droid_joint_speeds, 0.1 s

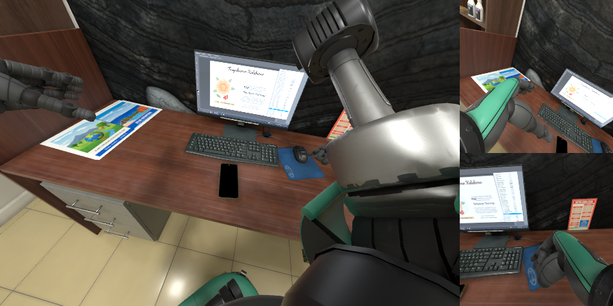R joints 125 22 115 134 141 94 85, 278 -541 156, 66 19 -73, 46 -87 19, 0, tips 21 44 80, 17 48 125, 6 44 74, -10 40 66, -22 39 59. L joints 47 20 -16 131 46 -83 76, 481 13 389, 11 -86 -50, -99 -9 -7, 96, tips 15 12 123, 21 -106 124, 4 -106 125, -13 -107 122, -28 -104 102. Torso joints 221. Camera 137 -49 524, 56 -45 -70, -56 -83 9

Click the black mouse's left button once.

[-0.22, -0.16, 0.14, -0.47, 0.33, -0.51, -0.33, 1.00, 0.000, 0.000, 0.000, 0.000, 0.000, 0.000, 0.000, 0.000, 0.000, 0.000, 0.000, 0.000, 0.000, 0.000, 0.000, 0.00, 0.00, 0.00, -0.01, 0.00, 0.00, 0.00, 0.00, 0.000, 0.000, 0.000, 0.000, 0.000, 0.000, 0.000, 0.000, 0.000, 0.000, 0.000, 0.000, 0.000, 0.000, 0.000, 0.000]
